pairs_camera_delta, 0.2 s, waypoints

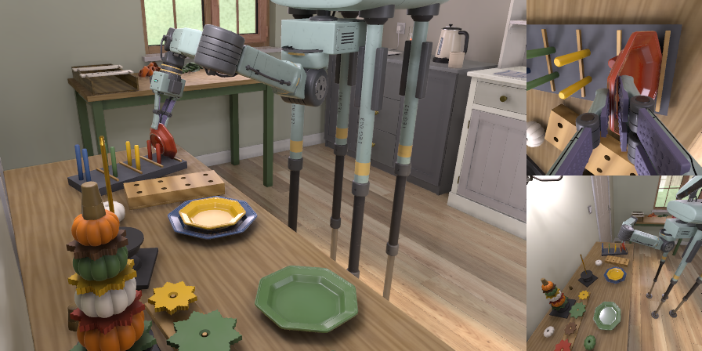R -312 -152 1317, -26 96 11, 64 9 76, 7. Base. Camera 499, 0 -92 -38

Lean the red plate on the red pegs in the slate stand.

rotation rx=-0.1 ry=+0.0 rz=+0.0 grip=+14 | base forward=+0 left=+0 turn_left=+0.0
